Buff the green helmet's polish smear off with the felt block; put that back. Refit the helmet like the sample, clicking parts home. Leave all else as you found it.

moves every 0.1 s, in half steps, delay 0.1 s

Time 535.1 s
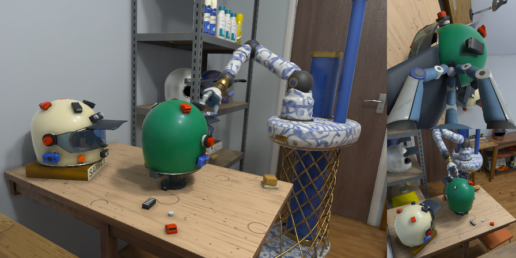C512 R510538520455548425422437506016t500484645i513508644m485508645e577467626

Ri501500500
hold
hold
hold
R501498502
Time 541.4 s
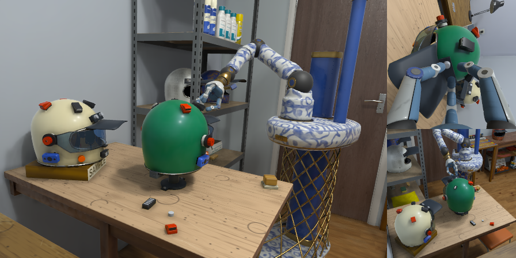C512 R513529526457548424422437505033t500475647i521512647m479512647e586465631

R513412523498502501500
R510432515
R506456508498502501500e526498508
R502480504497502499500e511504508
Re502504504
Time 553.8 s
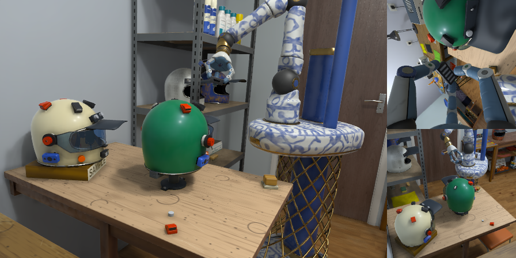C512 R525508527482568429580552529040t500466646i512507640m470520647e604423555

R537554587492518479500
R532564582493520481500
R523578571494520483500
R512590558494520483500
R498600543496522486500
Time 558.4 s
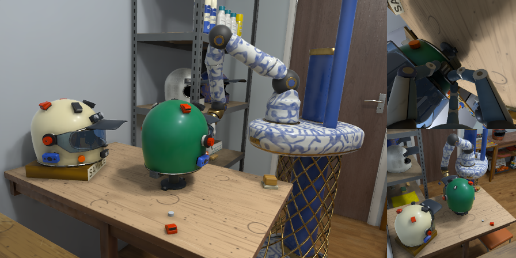C512 R507579530459563434590538480030t500468645i498499630m474523645e527464539

R492492479
Rt500529486i502501502m532470478
hold
hold
hold
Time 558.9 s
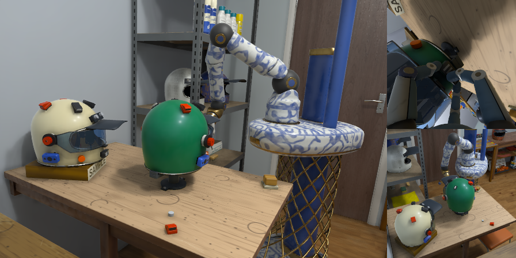C512 R506578529459563435591537479028t500470645i499500631m479527644e528463538

R496498482
R497498479
R495500476
R495502471e500506478
R494502469
R494504469
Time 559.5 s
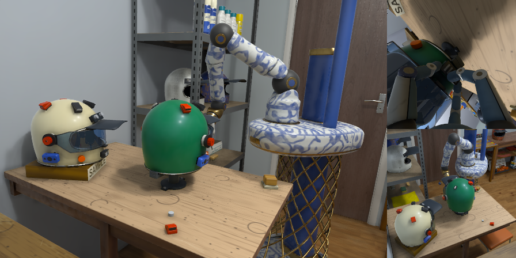C512 R506578529458563435590536478027t500470645i500500631m481527643e528463538

hold
hold
hold
R502506486t500515494i499499501m517485492
R506510499t500501500i499500500m501500500
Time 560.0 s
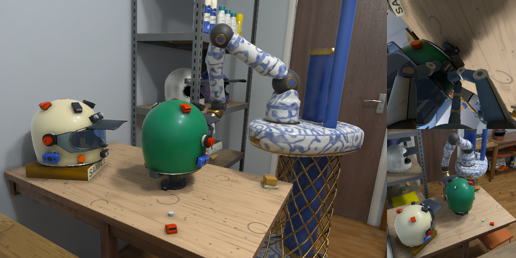C512 R506578529458563435590537477027t500469645i500500631m481527643e528464537

R508510503t500499500i501501500m500501500
R509508505i502502501m500502500
R511504508t500501499i503502501m498501500
R510500513t500501499i505503502m497501500
R512498516t500495500i521512511m489498502
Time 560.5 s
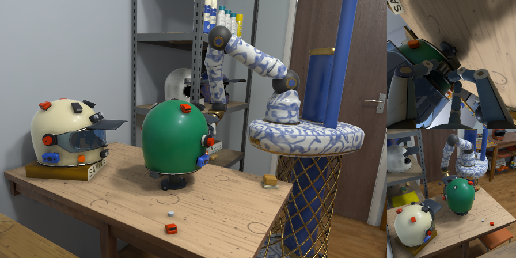C512 R508579530459563434590538480034t500463646i501501631m479529644e526466539

R512498516t500493501i526515513m489496503
R508498512t500493500i525514511m491495502
Rt500498500i517509505m494495501
Rt500502500i510505502
Ri506503501
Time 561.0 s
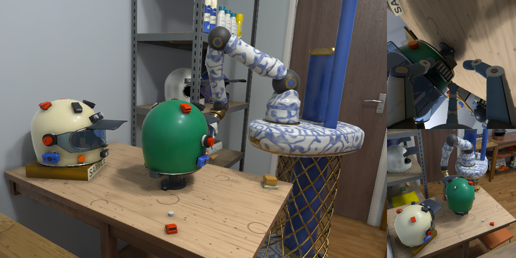C512 R510579533459563434590538480064t500456646i531518645m467522646e526466541

R499500503i499499501m501497500
R498494514506498499500t500506500i492496501m506495500
R494488529513498498500t500511500i490495500m510493500
R489476556523496498500t500512500i490494500m510494500
R482464579534494497500t500511500i490494500m510494500
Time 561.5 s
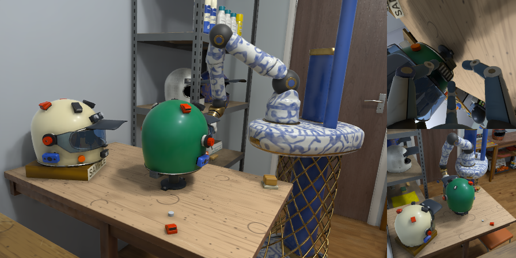C512 R509577538460567438591538484048t500466646i526516646m472516646e527463541

R474452590539494499500t500511500i497498500m505497500e545442474
R467446589541494503500t500504500i496498500m504498500
R459440582541494507500t500504500m503498500
R453434573538492511500t500505498i492495497m508495497
R444428560536488514500t500502500i499499500m501499500
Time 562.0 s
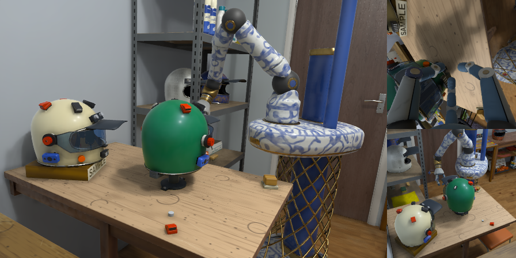C512 R501564561461584462590543503029t500478646i519511646m480511646e539449536

R434424547535486517500t500504499i495497498m505497498
R429424527531482518500t500509497i489494495m511494495e534474475
R425422509528478518500t500499501i502501501m498501501
R423426492526476518500
R423428477524474517500
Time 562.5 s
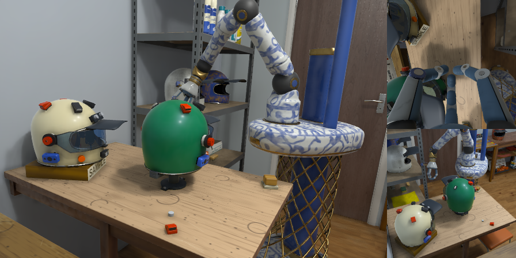C512 R482544570453586480580551531015t500483645i513507644m487507644e549441531

R426432460521472517500
R428436446519472517500
R435442433517470516500e517496474
R441446426515470513500
R447454417514468511500
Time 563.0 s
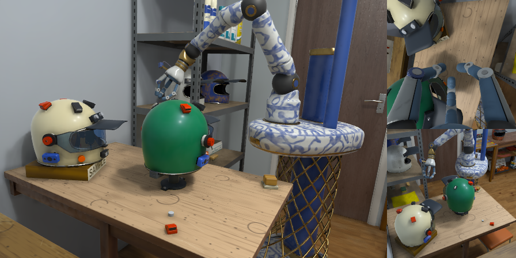C512 R463526556445582482560553560026t500479647i518510646m482510646e555438525

R453460410512468512500
R459464404510468513500
R463468400511468510500
R471476397511468508500e503510470
R476480394510468506500
